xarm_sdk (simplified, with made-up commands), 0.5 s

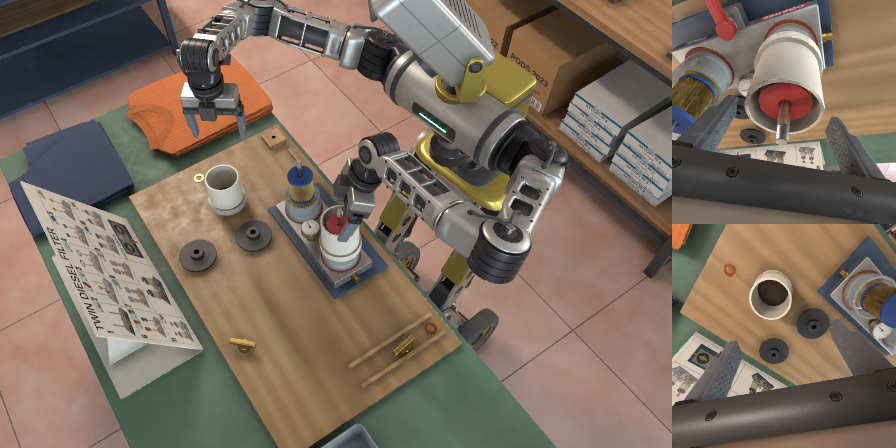R 431 -323 271, 0 0 -100, -70 71 0, 93. L 357 -13 203, 27 -21 -94, 61 79 0, 93. Base. Camera 849 550 1262, -37 -43 -82, -74 67 -2
right.set_servo_cartesian([431.3, -323.4, 270.7, 179.8, 0.1, -135.5])
right.set_gripper_position(717)
left.set_servo_cartesian([357.2, -12.9, 203.4, 179.9, 20.0, 142.4])
left.set_gripper_position(720)
base.move(0.0, 0.0, 0.0)

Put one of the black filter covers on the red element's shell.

right.set_servo_cartesian([445.3, -345.2, 186.6, 180.1, 0.0, -138.3])
left.set_servo_cartesian([384.2, -65.6, 249.1, 180.1, 6.6, 170.7])
left.set_gripper_position(643)
